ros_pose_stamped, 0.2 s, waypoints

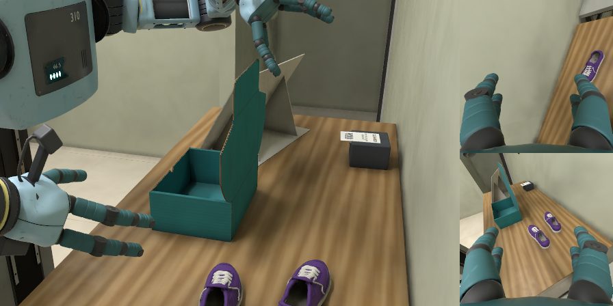R 377 -352 321, 34 83 -44, 89 -43 -12, 112, tips 19 -66 131, 19 66 131, -19 66 131, -19 -66 131. L 545 84 458, 77 -33 -55, -64 -31 -71, 112, tips 19 66 131, 19 -66 131, -19 -66 131, -19 66 131. Base. Camera 671 -837 636, -24 88 -40, 96 27 1
right_pose: {position: {x: 0.3774, y: -0.3518, z: 0.3215}, orientation: {x: -0.735, y: -0.421, z: -0.420, w: 0.325}}
right_gripper: {position: 0.1117}
right_thumb: {thumb_x: 0.0186, thumb_y: -0.0658, thumb_z: 0.1312}
right_index: {index_x: 0.0186, index_y: 0.0657, index_z: 0.1312}
right_middle: {middle_x: -0.0186, middle_y: 0.0657, middle_z: 0.1312}
right_ring: {ring_x: -0.0186, ring_y: -0.0657, ring_z: 0.1312}
left_pose: {position: {x: 0.5454, y: 0.0837, z: 0.4576}, orientation: {x: -0.669, y: 0.571, z: -0.454, w: 0.140}}
left_gripper: {position: 0.1117}
left_thumb: {thumb_x: 0.0186, thumb_y: 0.0661, thumb_z: 0.1311}
left_index: {index_x: 0.0186, index_y: -0.0661, index_z: 0.1310}
left_middle: {middle_x: -0.0186, middle_y: -0.0661, middle_z: 0.1310}
left_ring: {ring_x: -0.0186, ring_y: 0.0661, ring_z: 0.1310}
base: {forward: 0.0000, left: 0.0000, turn_left: 0.000}

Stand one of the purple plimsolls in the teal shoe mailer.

right_pose: {position: {x: 0.3791, y: -0.3507, z: 0.3176}, orientation: {x: -0.735, y: -0.421, z: -0.420, w: 0.324}}
left_pose: {position: {x: 0.5454, y: 0.0837, z: 0.4575}, orientation: {x: -0.669, y: 0.572, z: -0.455, w: 0.136}}
base: {forward: -0.0002, left: 0.0001, turn_left: 0.000}
